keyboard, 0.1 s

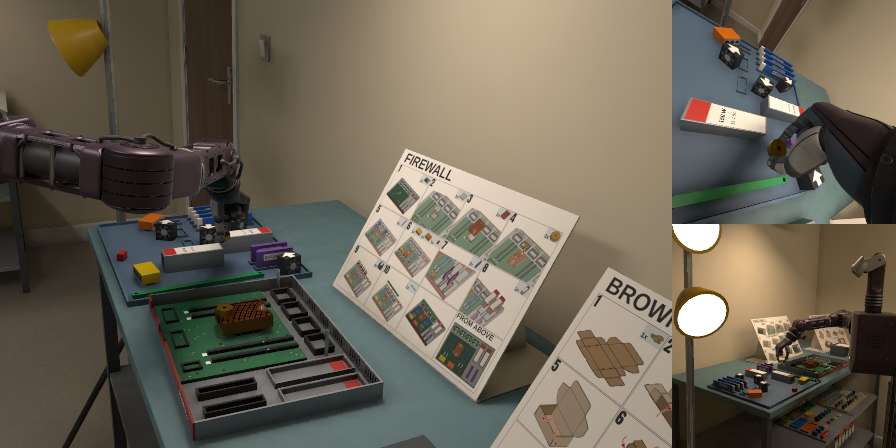R -198 463 1186, 0 100 0, 12 0 99, 12, tips 13 21 104, 13 54 105, 5 37 56, -8 34 50, -18 34 45. Base. Camera 554, 1 34 94, 100 -4 0

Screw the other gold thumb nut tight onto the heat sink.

> d10 s21 q3 x12 thumb 1 1 0 index 0 -1 -1 little 0 0 -1
